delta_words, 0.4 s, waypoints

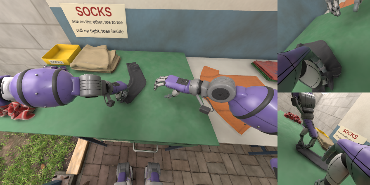R 112 374 264, -35 91 23, -77 -42 48, 51, tips 15 13 125, 21 80 126, 4 80 126, -12 81 122. L -88 440 273, 1 100 0, -59 1 -81, 1, tips 16 -42 122, 21 -58 124, 4 -58 123, -12 -57 121. Base. Head 0 55. Camera 1276, 0 82 57, 100 0 0

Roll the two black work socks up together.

R right 0 open 1t500499499i500500500m500500500r500501500 L up 4 away 1 tipnear 2 tipleft 1 close 1t500492497i500507498m500500500r500501500 B500500500
